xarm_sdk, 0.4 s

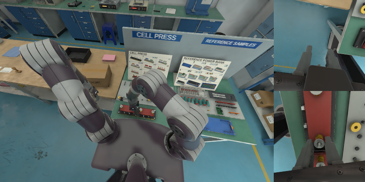R 285 90 905, -1 1 -100, 99 13 -1, 28. L 281 393 992, 0 0 -100, -3 -100 0, 35. Base. Camera 9 14 1639, 52 9 -85, 16 -99 0
right.set_servo_cartesian([284.6, 89.8, 905.2, -179.7, -0.3, 97.6])
right.set_gripper_position(251)
left.set_servo_cartesian([281.0, 393.2, 991.6, -179.8, -0.2, -1.5])
left.set_gripper_position(314)
base.move(0.0, 0.0, 0.0)

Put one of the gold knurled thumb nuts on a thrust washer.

right.set_servo_cartesian([284.8, 89.5, 916.7, -179.7, -0.3, 97.6])
right.set_gripper_position(315)
left.set_servo_cartesian([281.0, 393.0, 991.7, -179.7, -0.1, -1.5])
base.move(-0.1, 0.1, 0.0)
